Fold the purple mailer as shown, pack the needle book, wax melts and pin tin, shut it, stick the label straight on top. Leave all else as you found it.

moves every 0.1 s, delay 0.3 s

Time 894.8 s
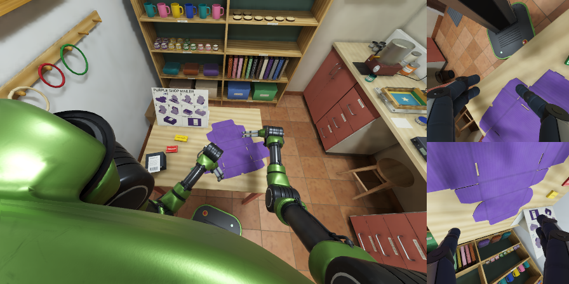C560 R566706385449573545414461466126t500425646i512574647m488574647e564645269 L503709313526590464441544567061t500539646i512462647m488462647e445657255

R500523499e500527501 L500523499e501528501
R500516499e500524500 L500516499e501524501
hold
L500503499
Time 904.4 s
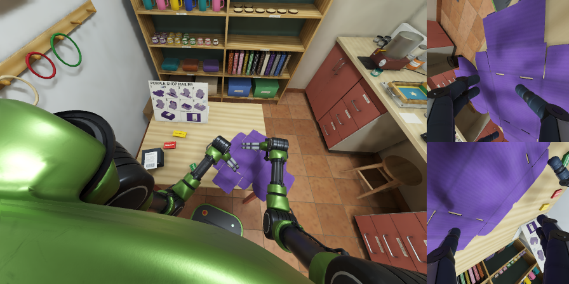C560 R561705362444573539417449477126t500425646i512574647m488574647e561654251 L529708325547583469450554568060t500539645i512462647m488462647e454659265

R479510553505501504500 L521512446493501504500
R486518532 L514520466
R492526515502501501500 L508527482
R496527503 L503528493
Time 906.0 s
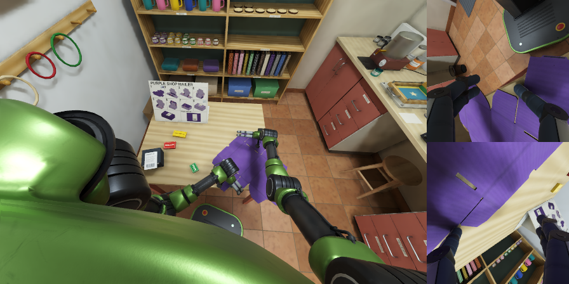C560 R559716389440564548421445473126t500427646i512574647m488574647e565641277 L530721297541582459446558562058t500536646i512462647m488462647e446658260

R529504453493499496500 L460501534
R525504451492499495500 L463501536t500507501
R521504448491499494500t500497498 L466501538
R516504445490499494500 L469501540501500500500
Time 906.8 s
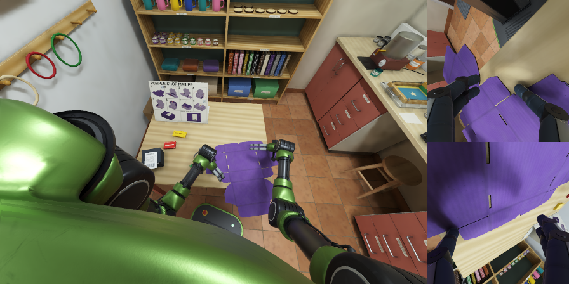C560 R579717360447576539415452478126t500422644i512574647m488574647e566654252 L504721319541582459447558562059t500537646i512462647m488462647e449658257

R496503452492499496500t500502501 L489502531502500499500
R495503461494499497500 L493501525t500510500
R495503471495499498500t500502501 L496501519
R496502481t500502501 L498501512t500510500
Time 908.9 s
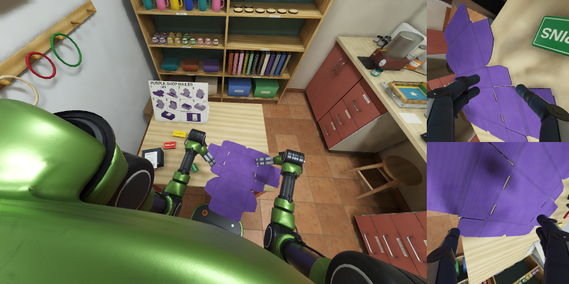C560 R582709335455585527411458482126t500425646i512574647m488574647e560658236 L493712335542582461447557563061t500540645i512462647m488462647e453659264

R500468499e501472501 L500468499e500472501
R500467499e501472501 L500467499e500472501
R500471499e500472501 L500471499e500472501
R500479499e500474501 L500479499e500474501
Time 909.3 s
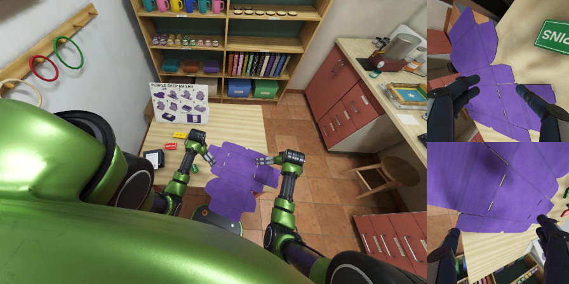C560 R582709335455585527411459482126t500425646i512574647m488574647e560659235 L493711335542582461447557563061t500540645i512462647m488462647e453660264

hold
hold
hold
hold
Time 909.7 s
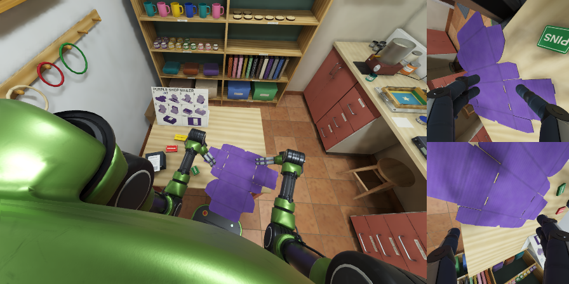C560 R582709335455585527411459481126t500425646i512574647m488574647e560659236 L494711335542582461447557563061t500540645i512462647m488462647e453660264

R500501496499508503500 L503500501498491500500
R500503493497518507500 L506501503496481499500
R501506489495529511500 L511503505493468498500
R502508485493537515500 L515504507491458498500
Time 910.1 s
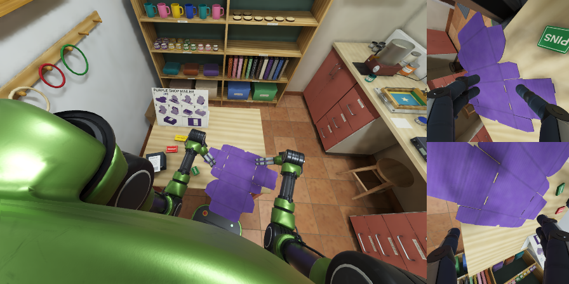C560 R582710335455585527411458482126t500425646i512574647m488574647e560658236 L494712335542582461447557562061t500540645i512462647m488462647e453659264

R502510483491543516500 L517505508488453497500
R502511482490545517500 L518505510487450497500
R502511481490546518500 L518505511485450497500
R501512480490546518500 L518504512484450496500
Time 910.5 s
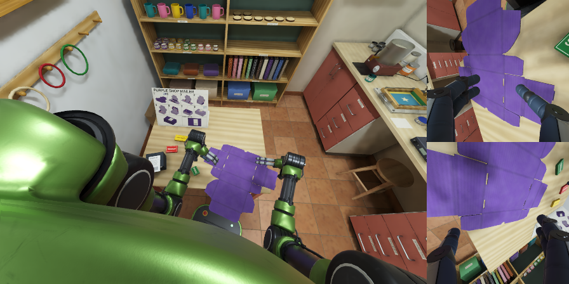C560 R583712331454581537416447512126t500425646i512574647m488574647e560658234 L498713337556578472430562536061t500540645i512462647m488462647e453659264

R501512479490546518500 L518504513482450496500
R500512479490546518500 L517504514481451496500
R499512479489546518500 L516504514479452496500
R498512479489546518500 L515504514478452495500
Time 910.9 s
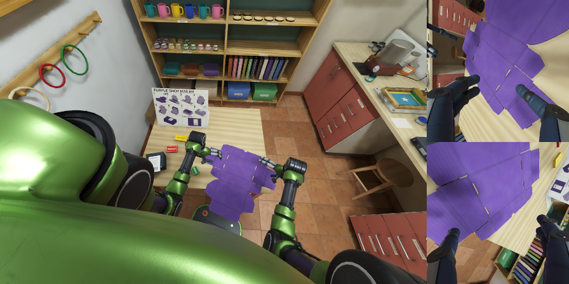C560 R583715326461577550446437555126t500425646i512574647m488574647e559658230 L504714342568573495427567484061t500540645i512462647m488462647e453659265

R498512479489546519500 L513503514476453495500
R497512478488546519500 L512503515475454495500
R496512478488545520500 L512503515473455495500
R496512477487545520500 L511504515472455495500
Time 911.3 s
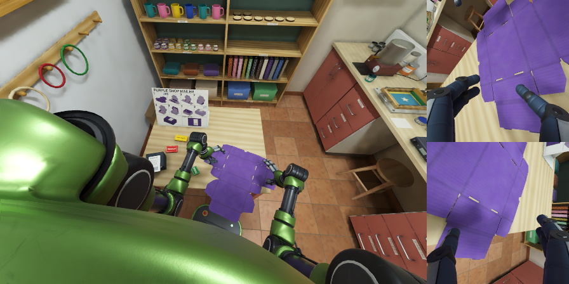C560 R583719320474577558494438579126t500425646i512574647m488574647e557659226 L510716347569571516453560435061t500540645i512462647m488462647e454659267

R495511477486544520500 L511503514471456495500
R495510477485544520500 L510503514470457495500
R494510477484543520500 L509504513469457495500
R493509477483543521500 L508504513469457495500
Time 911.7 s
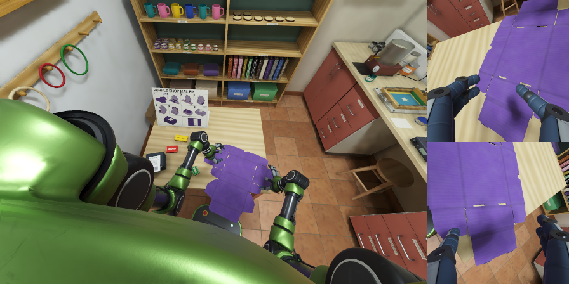C560 R583723313487581558547454575126t500425646i512574647m488574647e554659221 L514717352561574528497538407061t500540645i512462647m488462647e455659271

R492509477481542522500 L507504513468458495500
R492508477480541523500 L506505513468458495500
R491508478479539523500 L506505513468459495500
R490509478478538525500 L506506512467459496500
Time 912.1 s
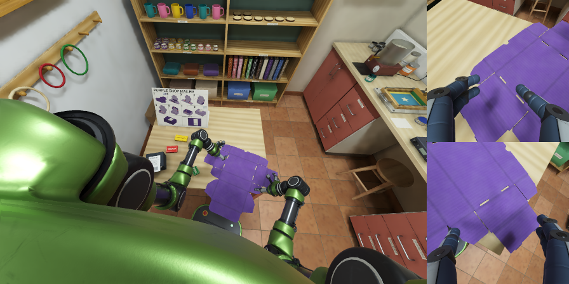C560 R581727306494588547585480549126t500425646i512574647m488574647e552659218 L517719357551581529543505410061t500540645i512462647m488462647e456658275

R488510479477536526500 L505506511467459496500
R487511481476534528500 L505506511466459496500
R486512483475531531500 L504506509466460495500
R486513485476529533500 L504506509466460495500
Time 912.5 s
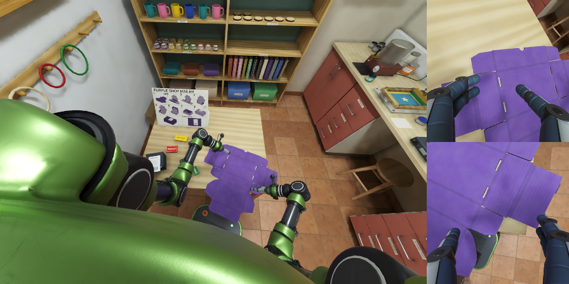C560 R578730299486595529599512508126t500425646i512574647m488574647e551658218 L518721362544588520578474443061t500540645i512462647m488462647e457658279

R487514487477528535500 L504506508466460495500
R488516489478526536500 L505507508466460495500
R490516492480524536500 L505507507466461495500
R492515494482521534500 L506507507466461494500
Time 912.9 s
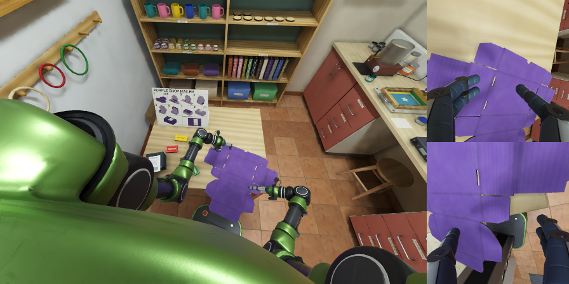C560 R573734293461591512585541467126t500425646i512574647m488574647e554659221 L520723365542590505591458495061t500540645i512462647m488462647e458657282

R493513496486518530500 L506506507466461494500
R495511498489515524500 L507506506465461493500
R496507499493510516500 L508506506465461492500
L509507505465463491500
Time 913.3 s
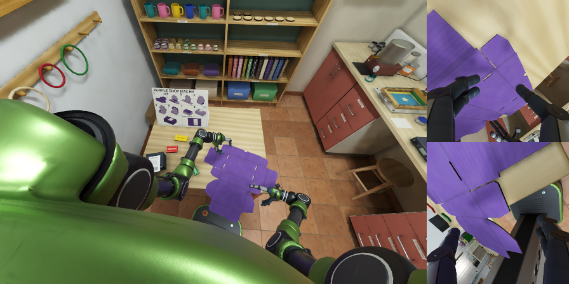C560 R569739290431572508552558437126t500425646i512574647m488574647e562658229 L522726367549587490578462549061t500540645i512462647m488462647e459656285

L512511504469466491500
R497500500499501500500 L514517501474472492500
R488500504 L515523498483481495500
R476501509 L514528495
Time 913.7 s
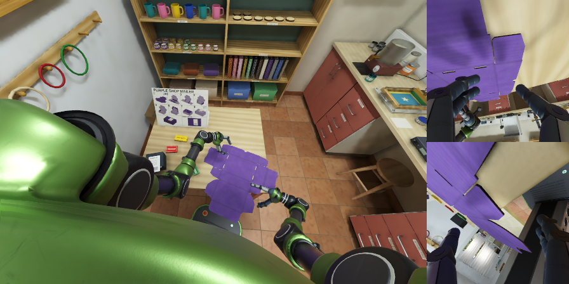C560 R568741290420559511534560428126t500425646i512574647m488574647e571657235 L524728369562576481546484587061t500540645i512462647m488462647e459656286

R464502514 L510528496
R458501517 L505525497
R457500517 L502517498
R459498516
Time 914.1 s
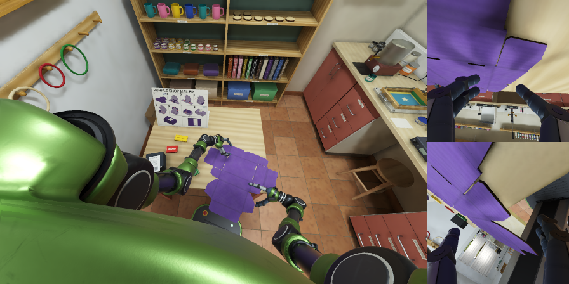C560 R563741292420559511534560427126t500425646i512574647m488574647e569657234 L530735368571568481527499596061t500540645i512462647m488462647e461655290

R467492513500501501500 Li500502501
R476485510
R488474509498502503500 Li500503502
R497466509496504506500m500497501
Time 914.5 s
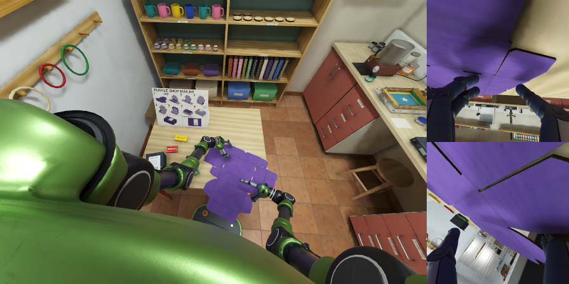C560 R551742298420559511534559427126t500425646i512574647m488575646e563658232 L531739369571568480526501597062t500540645i512460645m488462647e464653295

R504461510494505508500
R508459512492506510500i500496502m500495502
R511457516490507513500 Li500499503
R514455521488508514500i500496502
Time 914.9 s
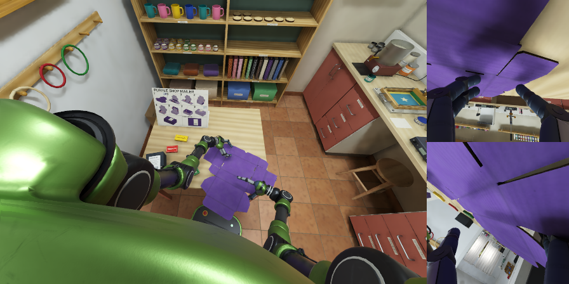C560 R547734301418557511530558424126t500425646i512577645m488577645e558659228 L531739370570568480526501596060t500540645i512463645m488462647e464653296

R517455527486508513500m500495503 Li500498503
R518457533485508511500 Li500498503
R519461539484508507500i500497501
R519467545483509504500m500492503 Li500497504
